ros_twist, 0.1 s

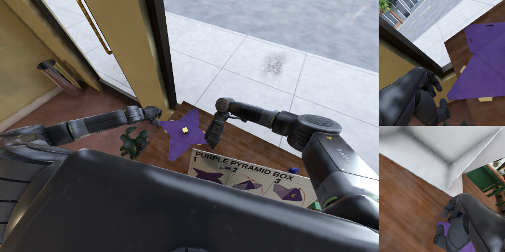R 334 -48 15, -1 1 -100, -99 16 1, 8, tips 17 30 107, 18 63 108, 7 43 74, -10 40 66, -21 39 60. L 387 302 15, 1 0 -100, -99 15 -1, 8, tips 17 -30 106, 18 -63 108, 6 -44 74, -10 -40 66, -22 -39 60. Base. Head 15 61. Camera 54 18 665, 46 12 -88, 25 -97 0

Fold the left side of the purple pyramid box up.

right_twist: {linear: {x: 0.002, y: 0.008, z: -0.057}, angular: {x: 0.00, y: 0.00, z: 0.00}}
right_gripper: {position: 0.008}
right_thumb: {thumb_x: 0.000, thumb_y: 0.000, thumb_z: 0.000}
right_index: {index_x: 0.000, index_y: 0.000, index_z: 0.000}
right_middle: {middle_x: 0.000, middle_y: 0.000, middle_z: 0.000}
right_ring: {ring_x: 0.000, ring_y: 0.000, ring_z: 0.000}
right_little: {little_x: 0.000, little_y: 0.000, little_z: 0.000}
left_twist: {linear: {x: -0.001, y: 0.001, z: -0.055}, angular: {x: 0.00, y: 0.00, z: 0.00}}
left_gripper: {position: 0.009}
left_thumb: {thumb_x: 0.000, thumb_y: 0.000, thumb_z: 0.000}
left_index: {index_x: 0.000, index_y: 0.000, index_z: 0.000}
left_middle: {middle_x: 0.000, middle_y: 0.000, middle_z: 0.000}
left_ring: {ring_x: 0.000, ring_y: 0.000, ring_z: 0.000}
left_little: {little_x: 0.000, little_y: 0.000, little_z: 0.000}
cmd_vel: {linear: {x: 0.000, y: 0.000}, angular: {z: 0.00}}
head: {pan: 0.00, tilt: 0.00}
